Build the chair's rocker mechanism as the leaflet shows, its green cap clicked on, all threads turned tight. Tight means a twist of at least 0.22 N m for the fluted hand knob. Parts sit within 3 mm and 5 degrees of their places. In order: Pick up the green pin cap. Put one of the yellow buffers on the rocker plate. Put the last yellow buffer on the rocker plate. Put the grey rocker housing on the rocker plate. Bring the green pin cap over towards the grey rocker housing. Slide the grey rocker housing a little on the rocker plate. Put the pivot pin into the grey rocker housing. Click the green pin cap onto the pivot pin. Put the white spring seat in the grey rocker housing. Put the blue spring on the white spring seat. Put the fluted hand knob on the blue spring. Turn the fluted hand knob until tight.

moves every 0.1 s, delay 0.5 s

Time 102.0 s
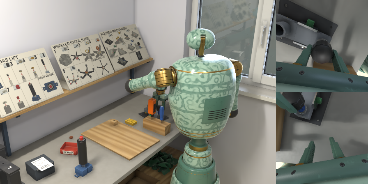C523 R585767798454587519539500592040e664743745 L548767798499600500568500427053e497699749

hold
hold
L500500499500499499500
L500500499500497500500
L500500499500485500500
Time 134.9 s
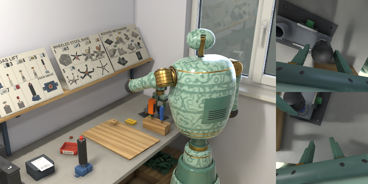C523 R585767798454587519539500592040e664743745 L548768799500600500579501438066e497700749

L500499499499446500500e501501500
L500500499499446500500
L501500500500446500500
L500500500500447500500
L500500499499448500500
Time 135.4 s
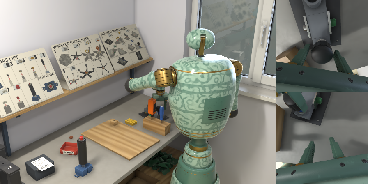C523 R585767798454587519539500592040e664743745 L548768799500600500590500544066e497698750

L500499500499456500500
L501499500500465500474
L500500500500481500500
L500500500500494500500
hold
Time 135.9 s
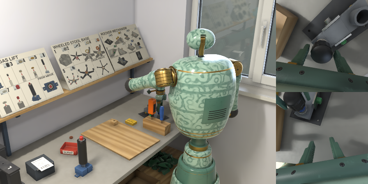C523 R585767798454587519539500592040e664743745 L548768798500600500509501600066e497698750

L500500500500503500500
L500500500500515500500
L500500500500529500500
L499500500500542500500
L499500500501550500500
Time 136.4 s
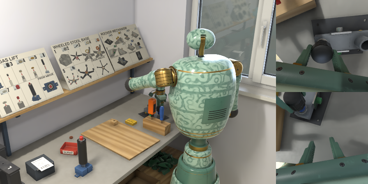C523 R585767798454587519539500592040e664743745 L548768798500600499467501595053e497698750

L499500500501552500500
L499500500501553500500
L499500500501553500500
L500500501501553500500
L500500501501554500500
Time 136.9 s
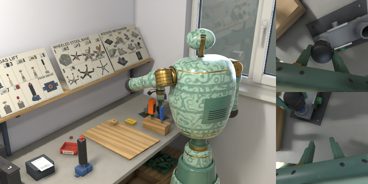C523 R585767798454587519539500592040e664743745 L548768798500600499508501600053e497698750

L500500501501553500500
L500500501501553500500
L500500501502554500500
L500500501502554499500
L500500501501551500500
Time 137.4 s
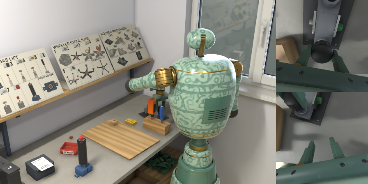C523 R585767798454587519539500592040e664743745 L548768798499600499589501546053e497699750

L500500501501545500500
L500500501501534500500
L501500501501519500500
hold
hold
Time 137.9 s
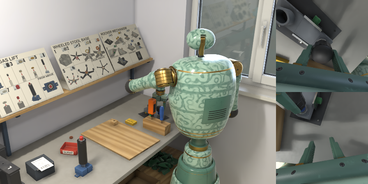C523 R585767798454587519539500592040e664743745 L548768798499600500586501449053e497700749

hold
L501500501500500500513
hold
L500500500
hold
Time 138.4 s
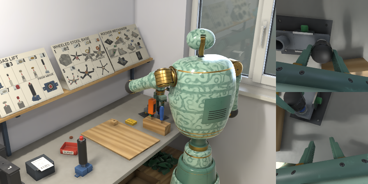C523 R585767798454587519539500592040e664743745 L548768798500600500548500413053e497701748

L500499499501491500500
L501499500500477500500
L500500500500464500500
L500500499500454500500
L500499499500449499500
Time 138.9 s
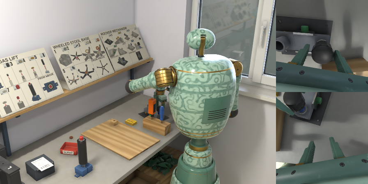C523 R585767798454587519539500592040e664743745 L548768799499600500548500412066e497701749

L500499500500446499500
L500500500499447500500
L501500500499447500500
L501499500500446500500
L500499499500446500500
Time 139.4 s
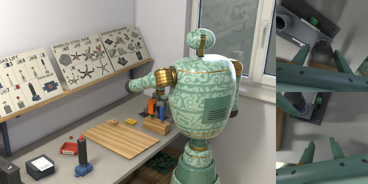C523 R585767798454587519539500592040e664743745 L548768798499600500590501456066e497700749

L500500499500447500500
L500500500499447500500
L500500500499446499500
L500499500500446499500
L500499499500451500500
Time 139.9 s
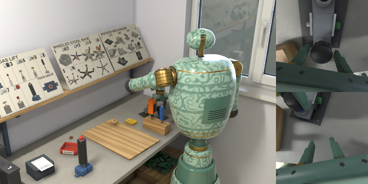C523 R585767798454587519539500592040e664743745 L548768799499600500584500554066e497699749

L500499500500460500500
L501500500500473500474
L500500500499488500500
L500500500
hold
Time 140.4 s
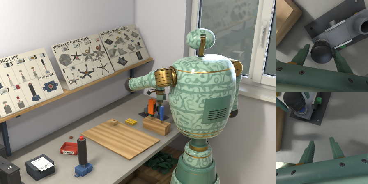C523 R585767798454587519539500592040e664743745 L548768798500600500500500600066e497698750

L500500500500508500500
L500500500500521500500
L500500500500534500500
L500500500500543500500
L500500500500548501500
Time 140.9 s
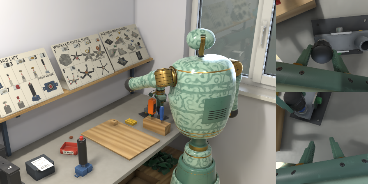C523 R585767798454587519539500592040e664743745 L548768798500600500467500594052e497697750

L500500500501550501500
L500500500501551500500
L500500500501550500500
L500500500501550500500
L500500500501550500500
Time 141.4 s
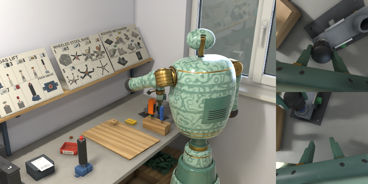C523 R585767798454587519539500592040e664743745 L548768798500600499522501597052e497698750

L500500500501550500500
L500500500501549500500
L500500500501546500500
L500500500501538500500
L500500500501529500500
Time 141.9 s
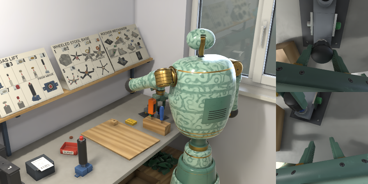C523 R585767798454587519539500592040e664743745 L548768798499600499593501537052e497699750

L500500500500522500500
L500500500500518501500
L500500500501515501500
L500500500501510500500
L500500500501505500500
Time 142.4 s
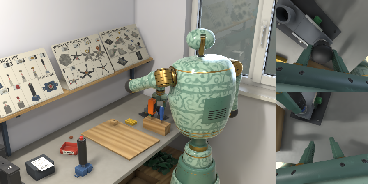C523 R585767798454587519539500592040e664743745 L548768798500600500591500458052e497700749

hold
hold
L500500500501506501500
L500500500501510501500
L500500500501512501500
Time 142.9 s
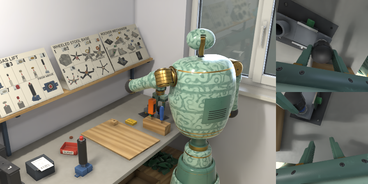C523 R585767798454587519539500592040e664743745 L548768798500600500576500435052e497700749

L500500500501512501500
hold
L500500500501503500500
hold
hold
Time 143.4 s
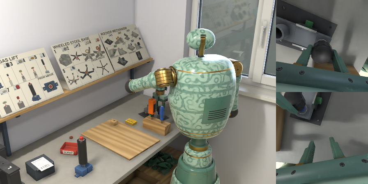C523 R585767798454587519539500592040e664743745 L548768798500600500570500428052e497700749

L500500500501501500514
hold
hold
hold
L500497500
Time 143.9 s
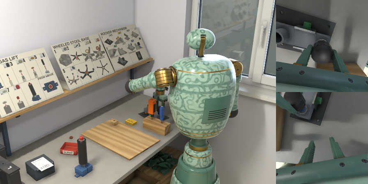C523 R585767798454587519539500592040e664743745 L548768798500600500564500423052e497700749

L500484500
L501470498
L507461493
L515457488
L521456484499500500500
L523460482
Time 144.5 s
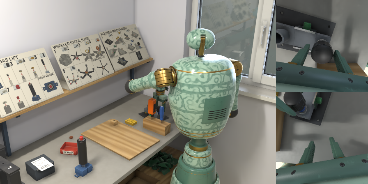C523 R585767798454587519539500592040e664743745 L548768799500600501563500423066e497700748

L519473484
L514485488
L508494494
L503498498
L500499500499500500500
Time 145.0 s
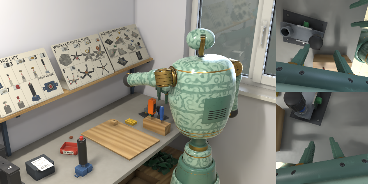C523 R585767798454587519539500592040e664743745 L553748794500600501563501423066e494688752

hold
hold
hold
hold
hold
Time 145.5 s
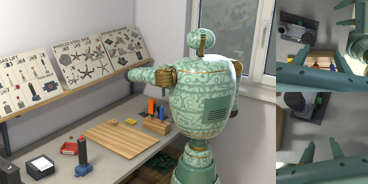C523 R585767798454587519539500592040e664743745 L560740789500600500563500423066e495682756

hold
hold
hold
hold
hold
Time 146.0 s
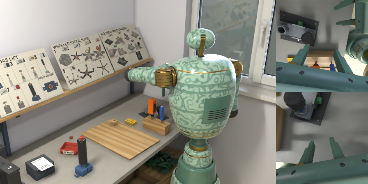C523 R585767798454587519539500592040e664743745 L560740789500600500563500423066e495682756

hold
hold
hold
